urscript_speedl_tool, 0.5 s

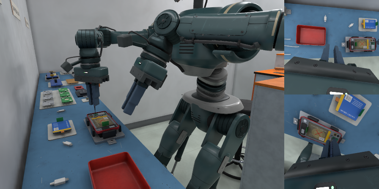R -172 202 622, 0 100 1, -90 0 43, 9. L -37 155 425, -48 87 -12, -25 -1 97, 16. Base. Camera 290, -1 28 96, 100 2 0

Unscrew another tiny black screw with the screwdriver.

speedl(in_tool([-0.007, -0.004, 0.001, 0.00, 0.01, 2.05]), a=5) # right
rq_move(255) # right
speedl(in_tool([0.000, 0.000, 0.000, 0.00, 0.00, 0.00]), a=5) # left
rq_move(219) # left
set_base([0.000, 0.000, 0.000])
